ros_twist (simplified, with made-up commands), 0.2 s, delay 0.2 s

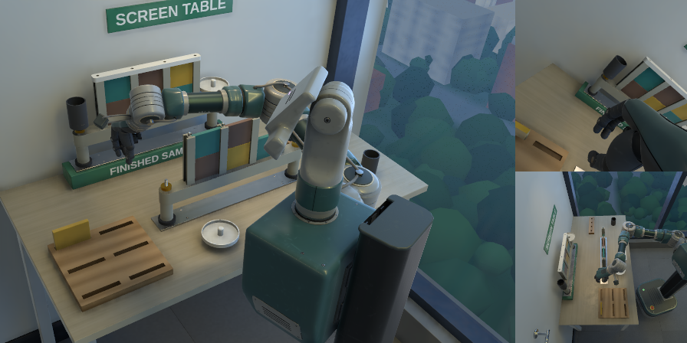R 644 -81 254, 2 0 -100, 95 -30 2, 25, tips 15 27 125, 24 67 126, 6 67 126, -10 40 66, -21 39 59. Base. Camera -298 678 1073, 47 -67 -58, -78 -62 7

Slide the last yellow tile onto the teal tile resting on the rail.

twist: {linear: {x: 0.072, y: 0.206, z: -0.085}, angular: {x: -0.01, y: -0.01, z: 0.04}}
gripper: {position: 0.025}
thumb: {thumb_x: 0.000, thumb_y: 0.000, thumb_z: 0.000}
index: {index_x: 0.000, index_y: 0.000, index_z: 0.000}
middle: {middle_x: 0.000, middle_y: 0.000, middle_z: 0.000}
ring: {ring_x: 0.000, ring_y: 0.000, ring_z: 0.000}
little: {little_x: 0.000, little_y: 0.000, little_z: 0.000}
cmd_vel: {linear: {x: 0.000, y: 0.000}, angular: {z: 0.00}}
